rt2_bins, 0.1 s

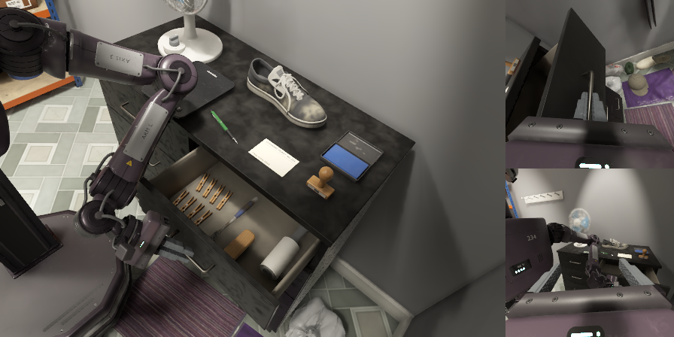R 420 -59 419, -38 92 -7, 92 39 6, 110. L 497 250 89, 68 51 -53, 1 -73 -68, 8. Camera 771 63 802, -36 52 -77, 74 66 10

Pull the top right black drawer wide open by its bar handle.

0 128 127 128 128 128 128 0 128 109 128 128 128 128 254
